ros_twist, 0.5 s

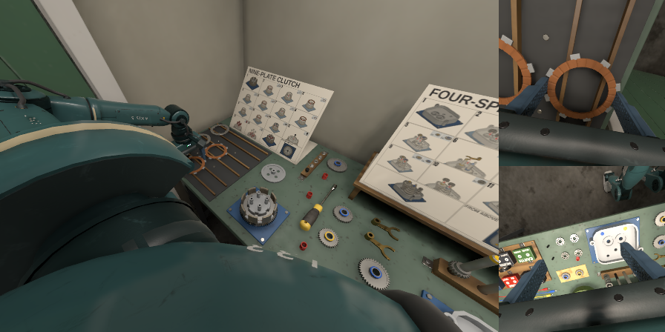R 191 -453 352, 0 0 -100, 0 100 0, 110. L 269 552 22, -1 0 -100, -100 -1 1, 96. Base. Head 44 46. Camera 87 56 501, 50 48 -72, 69 -72 0

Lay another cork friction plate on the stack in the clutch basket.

right_twist: {linear: {x: 0.000, y: 0.000, z: 0.000}, angular: {x: 0.00, y: 0.00, z: 0.00}}
right_gripper: {position: 0.110}
left_twist: {linear: {x: 0.014, y: -0.139, z: 0.112}, angular: {x: 0.00, y: 0.00, z: 0.00}}
left_gripper: {position: 0.088}
cmd_vel: {linear: {x: 0.000, y: 0.000}, angular: {z: 0.000}}
head: {pan: 0.00, tilt: 0.00}
